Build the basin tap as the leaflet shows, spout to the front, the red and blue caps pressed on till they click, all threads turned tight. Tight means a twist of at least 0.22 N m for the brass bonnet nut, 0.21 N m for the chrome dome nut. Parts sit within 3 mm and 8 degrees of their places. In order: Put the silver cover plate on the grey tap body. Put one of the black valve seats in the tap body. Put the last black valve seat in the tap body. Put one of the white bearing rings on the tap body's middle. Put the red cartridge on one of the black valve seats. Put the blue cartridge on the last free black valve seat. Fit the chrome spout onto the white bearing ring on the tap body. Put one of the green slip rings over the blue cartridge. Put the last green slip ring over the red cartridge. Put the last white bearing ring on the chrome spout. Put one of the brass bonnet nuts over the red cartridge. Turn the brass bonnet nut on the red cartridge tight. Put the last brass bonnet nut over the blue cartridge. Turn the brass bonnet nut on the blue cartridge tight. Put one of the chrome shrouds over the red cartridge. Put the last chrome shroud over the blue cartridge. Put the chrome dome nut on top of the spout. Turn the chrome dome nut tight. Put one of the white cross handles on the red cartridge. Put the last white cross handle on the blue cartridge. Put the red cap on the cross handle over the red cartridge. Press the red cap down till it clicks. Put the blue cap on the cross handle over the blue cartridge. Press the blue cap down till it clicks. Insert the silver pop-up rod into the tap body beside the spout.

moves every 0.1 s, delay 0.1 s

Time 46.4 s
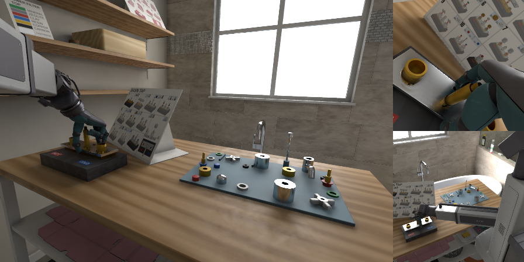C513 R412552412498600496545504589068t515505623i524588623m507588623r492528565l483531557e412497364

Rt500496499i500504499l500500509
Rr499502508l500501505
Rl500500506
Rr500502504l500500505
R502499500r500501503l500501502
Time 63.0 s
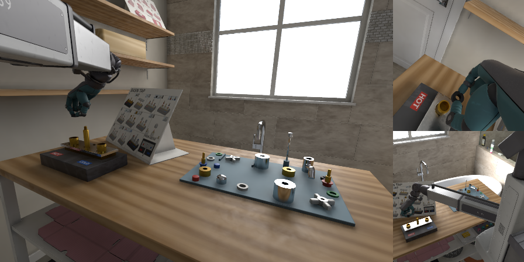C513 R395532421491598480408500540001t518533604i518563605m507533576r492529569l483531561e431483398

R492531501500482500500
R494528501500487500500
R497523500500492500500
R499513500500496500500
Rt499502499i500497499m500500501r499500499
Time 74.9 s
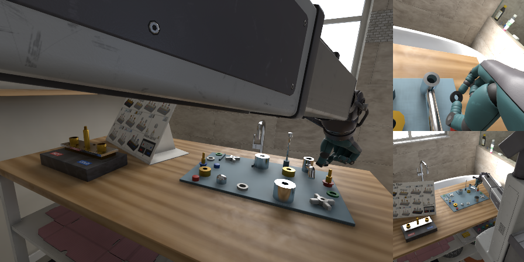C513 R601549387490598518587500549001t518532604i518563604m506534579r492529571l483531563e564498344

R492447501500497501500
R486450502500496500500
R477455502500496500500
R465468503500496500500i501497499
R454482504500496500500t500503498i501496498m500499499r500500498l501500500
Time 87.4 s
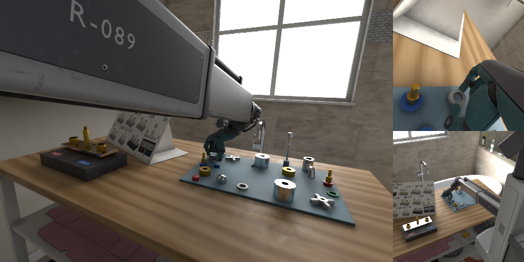C513 R518563423484598491451500587007t517528604i518566605m507532579r492530571l483531563e531509383

R496461499500502500500l500500499
R494452499500502501500r500500498l500500501
R494448500500502501500m500501500l500500502
R494448499500502500500
R494447499500502500500
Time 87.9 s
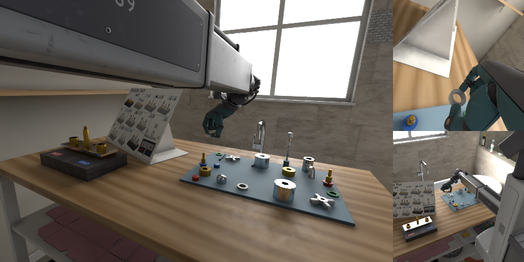C513 R515538422484598491454500589008t517528604i518567605m507533577r492529569l483531562e527487382

R494448499500502500500
R494448500500502501500m500500501r499500500l501501502
R493448500500502501500i500497499
R487451498500502500500t500503499i500496499m500499500r500500499l501500501
R478456497500503500500i501495498m500500498r500500497l501500499
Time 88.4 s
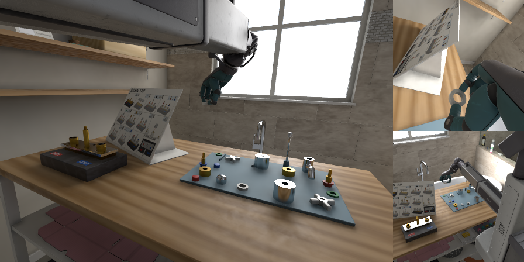C513 R510509422484598492458500591007t517528604i518567605m507533578r492529570l483531563e522463380

R466468496t500504499m500500497l501500498
R457480495500502501500t500504498i501495498m500500497r500500496
R451490495500503501500l501500499
R449497494m500499498r500500497l501500499
R449500494500502500500
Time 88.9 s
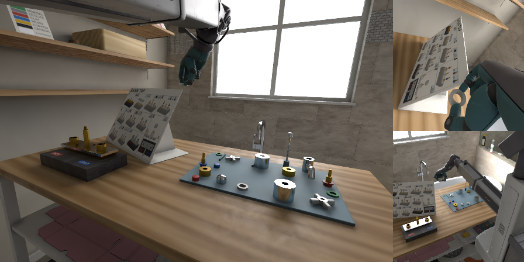C513 R489499420483598493462500592007t517528604i518566605m507533574r492529567l483531560e505455377

R450500494500502500500
R449499494500502501500
R449499493500502501500
R449500494500502500500
R450503494500502500500
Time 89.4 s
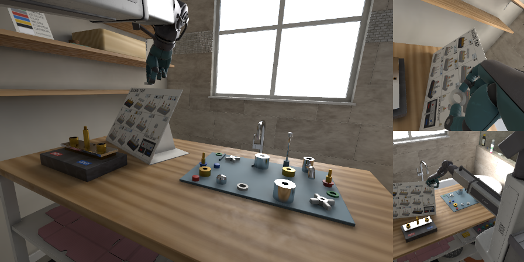C513 R457499417484598493466501594007t517528604i518566605m507532573r492529566l483531559e475455371

R451509494501502501500
R453515494501502501500
R456523494500502501500
R459530495500502500500
R462533496500502500500
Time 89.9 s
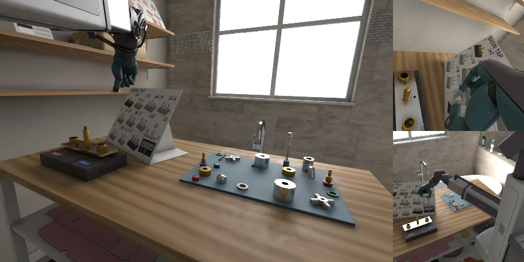C513 R434508415483598494470500595007t517528604i518566605m507532573r492529566l483531559e456461367

R463534496500502501500r499500498
R464535495500502501500
R465534495500502500500
R473531497500502500500
R482526498
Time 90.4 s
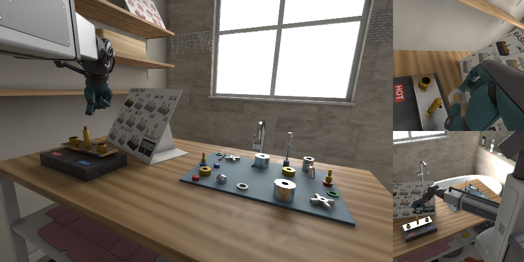C513 R412528413483598495474501596007t517528604i518566605m507532573r492529566l483531559e435479364

R491515499
hold
Rt500502499i500497499m500501502r500501500l501500502
R502499500m500501503r500500501l501500503
R502500500m500501504r500500502l501500504
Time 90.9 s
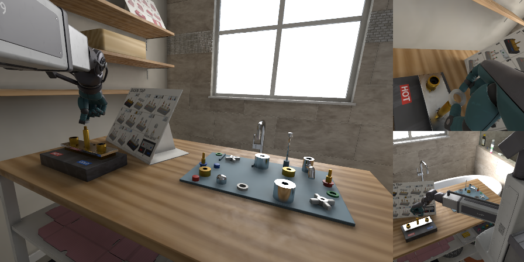C513 R409532412483598495474501597007t517528604i518567605m507533575r492529567l483531560e433482364

R501503500496500499500
R501506500492500498500
R501508500493500499500
R501509500
R501511500499500500500
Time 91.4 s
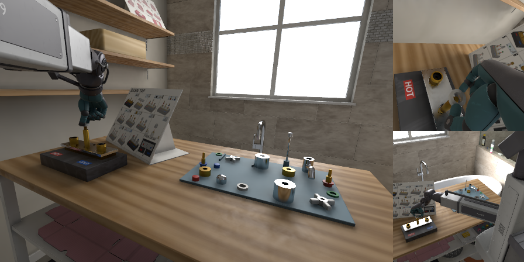C513 R409536412484598486474509596007t517528604i518567605m507533577r492529569l483531562e433484368

R501512500
R501512500
R501512500
R501512500m500500501r499500500l500501502
R501512499
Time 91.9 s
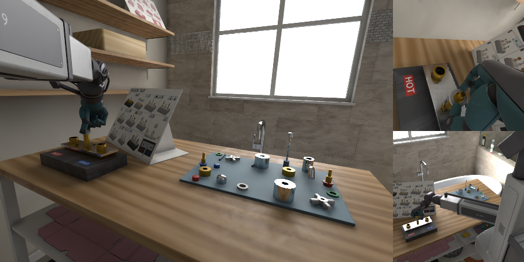C513 R409542412485598486474510596007t517528604i518567605m507533577r492529570l483531562e432488368

R501512499
R501512499r500500499l501500501
R501512499t501502499i501495498r500500498l501500500
R501513499m500500499r500500497
R501513499t501503499i501494498m500500498l501500499
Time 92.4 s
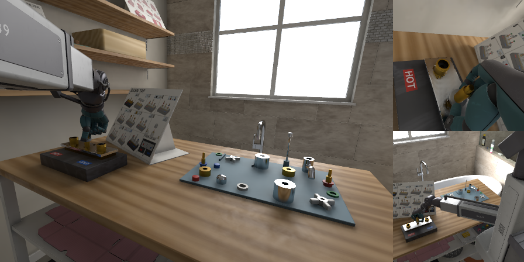C513 R409549412485598486474510596007t517529604i518567605m507533578r492530570l482531562e432495368

R501511500m500500497r500500496l501500498
R501507500m500499497
Rt500503499m500499497r500500496l501500499
R501500499l501500499
hold
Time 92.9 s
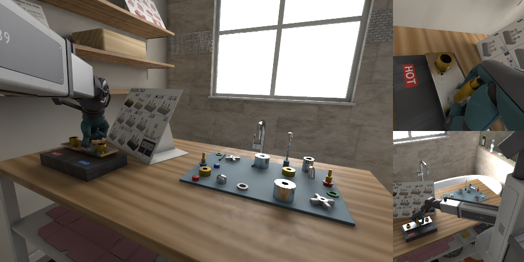C513 R409552412485598486474510596006t518529604i518567605m507532573r492529566l482531559e432497368

Rt500502499i501496498
Rt500501500i500499500r499500500l500500501
R501499499t500499500i500501500r500500501
hold
Rt500498500
Rt500498500i500501500
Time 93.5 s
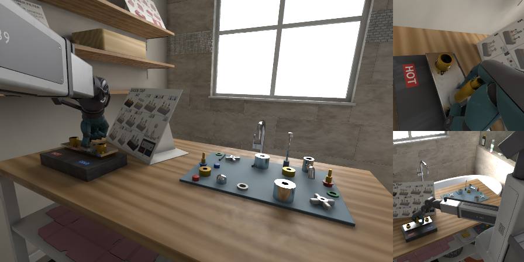C513 R409552411485598486474510596008t517528604i517569606m507532573r492529567l482531560e432497368

Rt500496500i500503500
Rt499495501i499506500m500501505r500500503l500500502
Rm500502508r499501505
Ri499502500m499503509r499502505l501500506
Rt500499500m499502508r500501507l500501508
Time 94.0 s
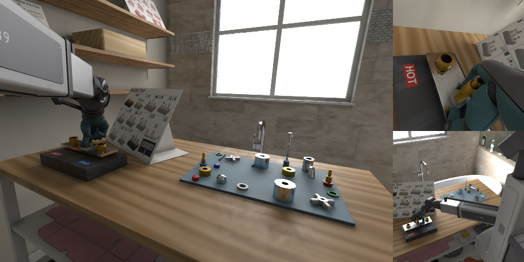C513 R409552411485598486474510596018t517522605i517575606m507534581r491530572l482530563e432497368

Rm500502506l500502507
R501499500m500501503r500500504l500502505
R501498500m500501502
R501495501
R501483501
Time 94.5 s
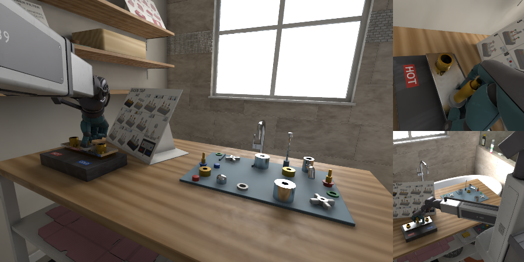C513 R409552411485598486474510596019t517522605i517575606m506536586r491531578l482532570e432497368

R502472500
R502466500l500500501
R504468500500501500500
R517475498500502499500
R532483495500503499500
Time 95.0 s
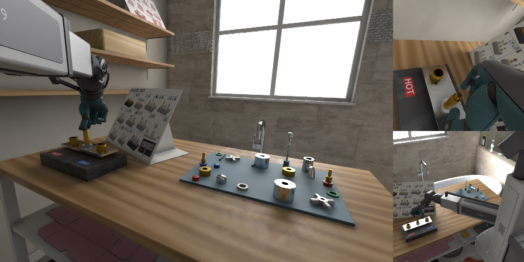C513 R412536411485598486475510596019t517522605i517575606m506536587r491531578l482532570e434483367

R545491493500505500500
R548497493501505499500
R531500495501503499500
R511501498
hold
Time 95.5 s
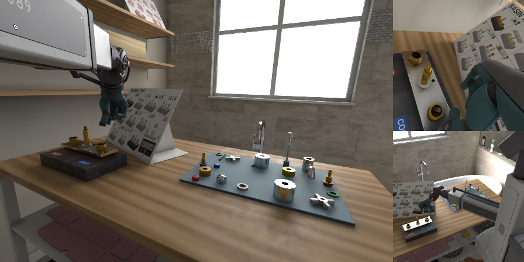C513 R429533408485598489482509598019t517522605i517575606m506536587r491531578l482532570e447482362

hold
R498501494500507498500t500499501i500501500
R495502488500515497500t499495502i499504499
R493502485501517496500t498491504i498508504
R493503485501517496500t498489509i498510510
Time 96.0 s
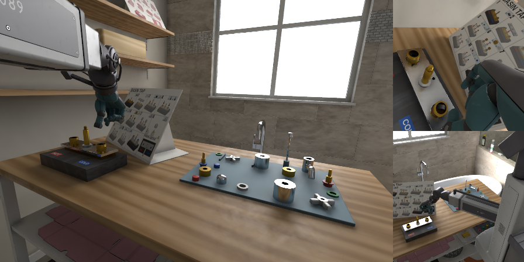C513 R427534405487599491496509600023t516518606i516577606m506536587r491531578l482532570e443482358

R493503485501517496500t499490511i499510513
R494502486502517496500t500491512i501506512
R494502486502516496500t501490508i501506506
R493503486501516496500t501489504i501510500
R493503486500517496500t500489501i500512497
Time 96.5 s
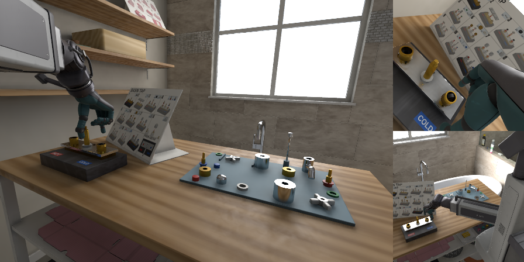C513 R423536397493600497528505596048t516501622i515592622m506536587r491531578l482532570e430483347

R493503486501517496500t500490500i500510497
R494503486501517496500t499494499
R494504488501516497500
R496505492500510498500
R499507496500504499500
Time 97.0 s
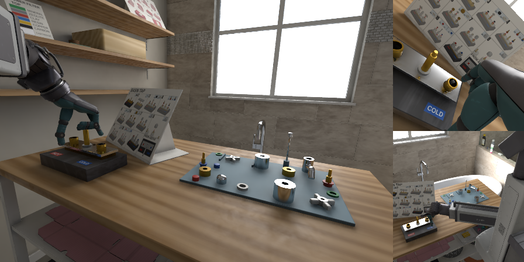C513 R419538389500600500557500582064t515490622i515603619m506536587r491531578l482532570e416486341

R501508499
R501507500
R501505500
hold
hold
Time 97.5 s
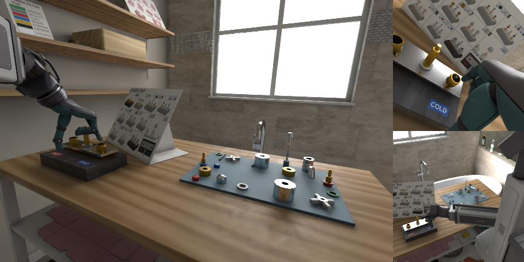C513 R418541389500600500557500582064t515490622i515603619m506536587r491531578l482532570e416489341

hold
R502502502
R502506503
R502507503
R502505501
R501503501
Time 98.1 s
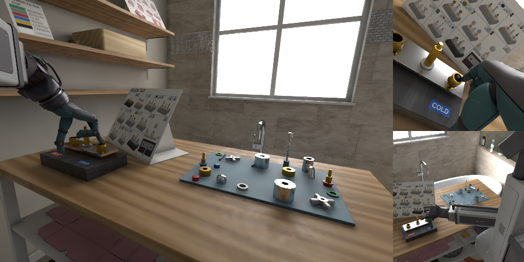C513 R419544390500600500557500582064t515490622i515603619m506536587r491531578l482532570e416491341

R500502501
R500502502
R500501502
R500500503
R500500503
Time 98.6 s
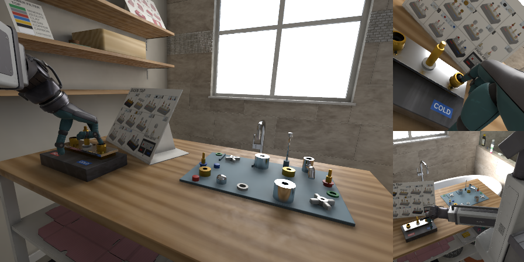C513 R418544391500600500557500582064t515490622i515603619m506536587r491531578l482532570e415491342

R500500503
R500500503
R500500503
R500500503
R500501502
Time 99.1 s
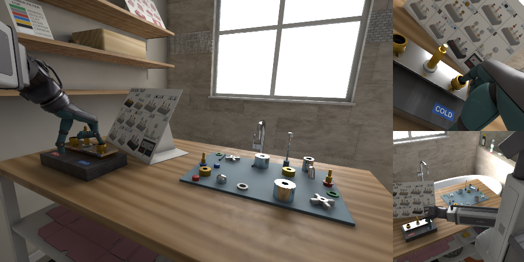C513 R417545392500600500557500582064t515490622i515603619m506536587r491531578l482532570e414492344

R501502502
R501502502
hold
Ri501500500
hold
R501501501
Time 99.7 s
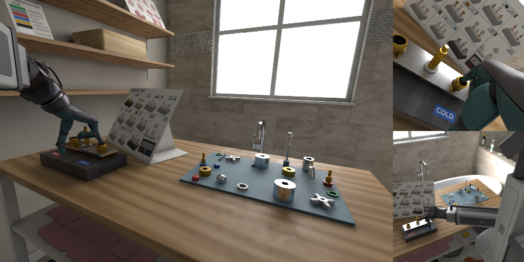C513 R417545393501600501557499582064t515490622i515603618m506536587r491531578l482532570e414492344

hold
hold
R501499500i502500500
R501496500
R502496498
R503497496i499500500
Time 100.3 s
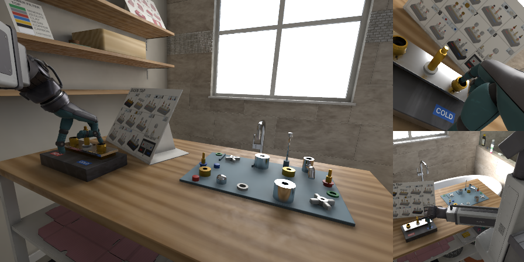C513 R417544393500600500557499582064t515490622i517603618m506536587r491531578l482532570e414491344

R504499495
R505501495
R504502496
R502503498
R501503500
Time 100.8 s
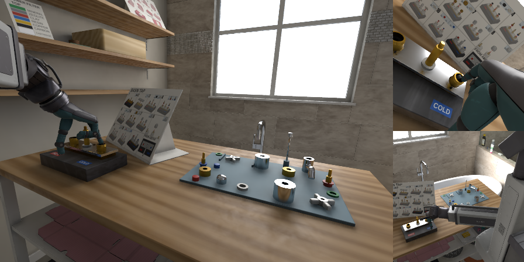C513 R418545390500600500557500582064t515490622i515603618m506536587r491531578l482532570e415491342

hold
R501500501
R501500502
hold
R501500502
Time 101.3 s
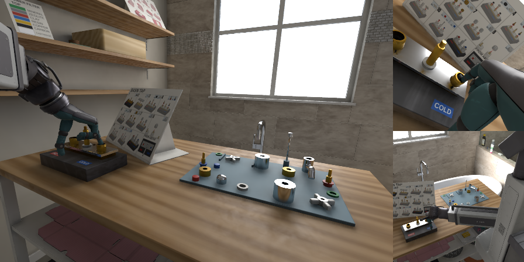C513 R418545390500600500557500582064t515490622i515603618m506536587r491531578l482532570e415492342

R500500502
hold
R500500501
R501500502
R501500502
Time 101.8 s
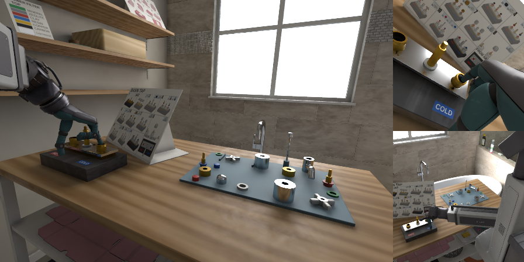C513 R418545391500600500557500582064t515490622i515603618m506536587r491531578l482532570e415492343

hold
R501500500
hold
hold
R501500501
R500500502
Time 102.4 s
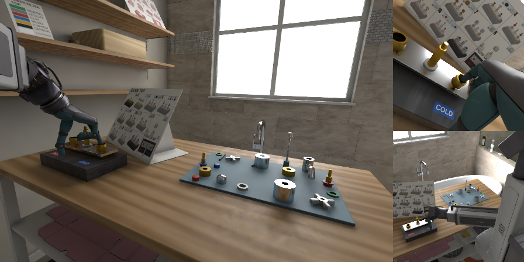C513 R418545391500600500557500582064t515490622i515603618m506536587r491531578l482532570e415492343

R500500503
R500501503
R500502502
R500502502
R501502502
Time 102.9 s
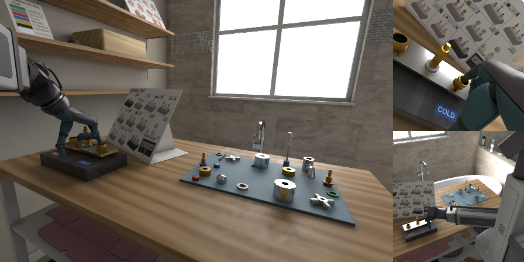C513 R417546393500600500557500582064t515490622i515603618m506536587r491531578l482532570e414493344

R501502501
R501502500
R501502500
hold
hold
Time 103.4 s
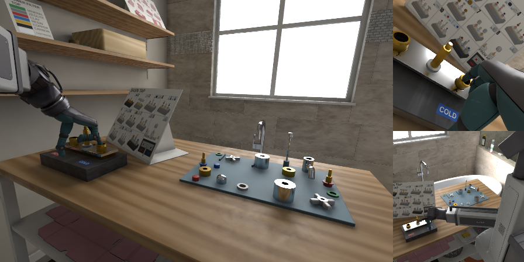C513 R417547393500600500557500582064t515490622i515603618m506536587r491531578l482532570e414494345

hold
R502495500
R502488500
R502483501
R505481502
R519481504500499500500
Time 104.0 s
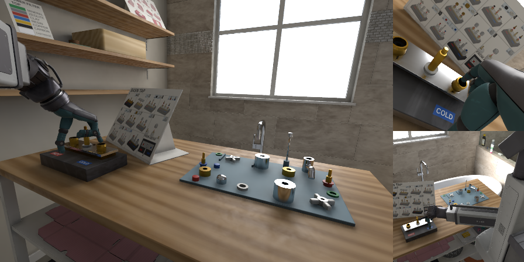C513 R417542393500600500557500582064t515490622i515603618m506536587r491531578l482532570e415488345

R535482507500497501500
R544485509500496501500
R545487510500496501500
R529492507500497500500
R511497502
